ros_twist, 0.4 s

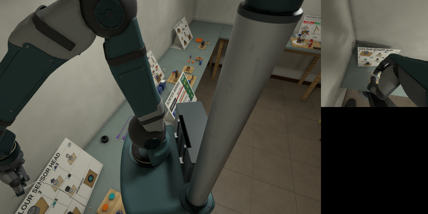R 413 110 530, -25 52 -82, 50 -66 -57, 0, tips 18 35 106, 19 55 107, 7 45 63. Base. Camera 56 336 1043, -8 -71 -70, -99 11 0

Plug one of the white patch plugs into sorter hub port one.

twist: {linear: {x: 0.001, y: 0.001, z: 0.000}, angular: {x: 0.00, y: 0.00, z: 0.00}}
gripper: {position: 0.000}
thumb: {thumb_x: 0.000, thumb_y: 0.000, thumb_z: 0.000}
index: {index_x: 0.000, index_y: 0.000, index_z: 0.000}
middle: {middle_x: 0.000, middle_y: 0.000, middle_z: 0.000}
cmd_vel: {linear: {x: 0.000, y: 0.000}, angular: {z: 0.000}}
